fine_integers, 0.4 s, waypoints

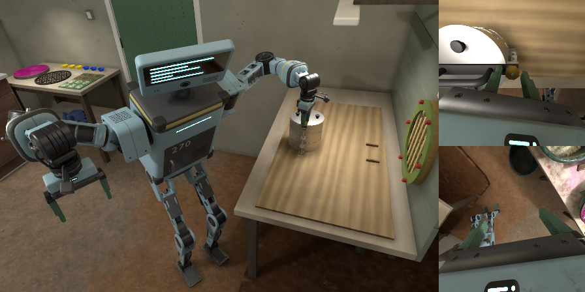R 379 -485 428, 0 0 -100, 0 -100 0, 110. L 290 547 211, 0 1 -100, 30 -95 -1, 40. Base. Camera 1036 -499 973, -67 47 -58, 61 79 -7
37877,-48455,42773,-31412,1,-13,11000,29019,54722,21069,-30972,-4714,-19,4007,0,0,0

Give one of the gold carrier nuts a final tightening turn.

37869,-48460,42776,-31411,1,-14,11000,28712,55158,26356,-30823,-5813,75,4007,3,2,1
